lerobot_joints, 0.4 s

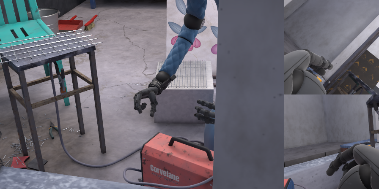R joints 11 26 -22 70 -3 35 66, 499 -221 275, 41 71 -57, 89 -19 41, 25, tips 17 18 123, 26 75 125, 6 44 75, -13 40 67. L joints -2 21 -17 93 -23 48 109, 421 108 438, 16 -99 5, -96 -17 -24, 96, tips 17 13 122, 29 -106 124, 6 -107 125, -18 -107 121. Torso joints 12. Camera 1172 1034 1088, -42 -79 -46, -87 49 -5
{"right_j1.pos": 11.1, "right_j2.pos": 26.0, "right_j3.pos": -21.8, "right_j4.pos": 69.7, "right_j5.pos": -2.8, "right_j6.pos": 34.7, "right_j7.pos": 65.6, "right_grip.pos": 26, "right_thumb_x.pos": 16.7, "right_thumb_y.pos": 17.6, "right_thumb_z.pos": 123.4, "right_index_x.pos": 26.1, "right_index_y.pos": 75.1, "right_index_z.pos": 124.6, "right_middle_x.pos": 5.6, "right_middle_y.pos": 43.8, "right_middle_z.pos": 75.0, "right_ring_x.pos": -13.1, "right_ring_y.pos": 40.2, "right_ring_z.pos": 66.7, "left_j1.pos": -2.1, "left_j2.pos": 21.0, "left_j3.pos": -17.0, "left_j4.pos": 93.0, "left_j5.pos": -22.7, "left_j6.pos": 47.9, "left_j7.pos": 108.6, "left_grip.pos": 100, "left_thumb_x.pos": 16.8, "left_thumb_y.pos": 12.6, "left_thumb_z.pos": 122.0, "left_index_x.pos": 29.1, "left_index_y.pos": -105.9, "left_index_z.pos": 123.5, "left_middle_x.pos": 5.6, "left_middle_y.pos": -106.9, "left_middle_z.pos": 124.6, "left_ring_x.pos": -18.0, "left_ring_y.pos": -107.0, "left_ring_z.pos": 121.0, "t1.pos": 12.3}

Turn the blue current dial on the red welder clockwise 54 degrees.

{"right_j1.pos": 18.6, "right_j2.pos": 24.5, "right_j3.pos": -28.5, "right_j4.pos": 70.9, "right_j5.pos": -10.7, "right_j6.pos": 18.7, "right_j7.pos": 59.4, "right_grip.pos": 28, "right_thumb_x.pos": 16.5, "right_thumb_y.pos": 17.1, "right_thumb_z.pos": 123.4, "right_index_x.pos": 26.3, "right_index_y.pos": 75.7, "right_index_z.pos": 124.7, "right_middle_x.pos": 5.6, "right_middle_y.pos": 43.8, "right_middle_z.pos": 74.9, "right_ring_x.pos": -13.1, "right_ring_y.pos": 40.1, "right_ring_z.pos": 66.7, "left_j1.pos": -2.1, "left_j2.pos": 21.0, "left_j3.pos": -17.0, "left_j4.pos": 93.0, "left_j5.pos": -22.7, "left_j6.pos": 47.9, "left_j7.pos": 108.6, "left_grip.pos": 100, "left_thumb_x.pos": 16.8, "left_thumb_y.pos": 12.6, "left_thumb_z.pos": 122.0, "left_index_x.pos": 29.1, "left_index_y.pos": -105.9, "left_index_z.pos": 123.5, "left_middle_x.pos": 5.6, "left_middle_y.pos": -106.9, "left_middle_z.pos": 124.6, "left_ring_x.pos": -18.0, "left_ring_y.pos": -107.0, "left_ring_z.pos": 121.0, "t1.pos": 12.3}
